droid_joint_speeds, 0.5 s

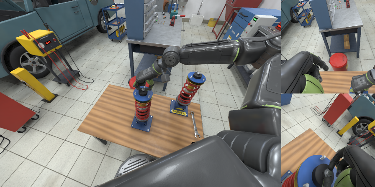R joints 117 58 -121 119 106 -40 -11, 421 -159 1029, 0 0 -100, 46 89 0, 6, tips 17 32 106, 18 62 108, 6 44 63, -10 42 56, -22 42 51. L joints 123 18 -61 84 95 -96 71, 405 -35 1403, -8 -36 -93, -98 20 1, 44, tips 15 -6 124, 15 -87 126, 6 -43 74, -10 -40 66, -22 -39 60. Torso joints 459. Base. Camera 96 -27 1423, 60 -22 -77, -34 -94 0

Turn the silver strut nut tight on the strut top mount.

[-0.28, -0.02, 0.39, 0.42, -1.39, -0.67, 2.35, 1.00, 0.000, 0.000, 0.000, 0.000, 0.000, 0.000, 0.000, 0.000, 0.000, 0.000, 0.000, 0.000, 0.000, 0.000, 0.000, 0.00, 0.00, 0.00, 0.01, 0.00, 0.00, 0.00, 0.54, 0.000, 0.000, 0.000, 0.000, 0.000, 0.000, 0.000, 0.000, 0.000, 0.000, 0.000, 0.000, 0.000, 0.000, 0.000, 0.001, 0.000, 0.000, 0.000]
